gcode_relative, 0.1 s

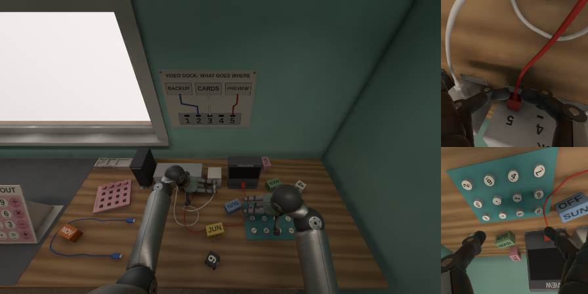R 466 -200 898, 35 -8 -93, 11 99 -4, 88, tips 0 -53 145, 23 103 129, 0 52 146, -23 103 129. L 614 123 788, 29 -23 -93, 1 97 -24, 13, tips 0 18 129, 23 -103 129, 0 -13 130, -23 -103 129. Base. Head 0 44. Camera 136 0 1554, 72 0 -70, 0 -100 0

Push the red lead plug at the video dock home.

T1 G91 G1 X0.0 Y0.0 Z0.0 A0.0 B0.0 C0.0 S88.1
T2 G91 G1 X1.1 Y-0.1 Z-0.1 A0.0 B0.0 C0.0 S6.4
T2 M100 (thumb) 0.0 -1.1 -0.5
